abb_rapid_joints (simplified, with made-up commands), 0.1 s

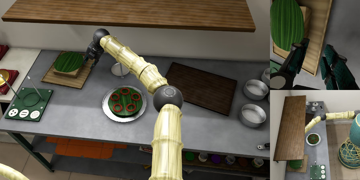R joints 90 5 92 53 -76 -67 60, 959 211 100, 9 48 -87, -24 -84 -48, 36. Torso joints 522. Base. Camera 106 -189 958, 61 10 -78, 12 -99 -4
MoveAbsJ [89.8,5.2,92.1,53.5,-75.8,-66.9,60.3], v10, fine, tool0;
g_MoveTo 36.3;
Set_torso [522.5];
Set_base [0.0,0.0,0.0];

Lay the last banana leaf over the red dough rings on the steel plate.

MoveAbsJ [89.0,1.4,93.6,45.8,-73.8,-66.6,51.2], v400, fine, tool0;
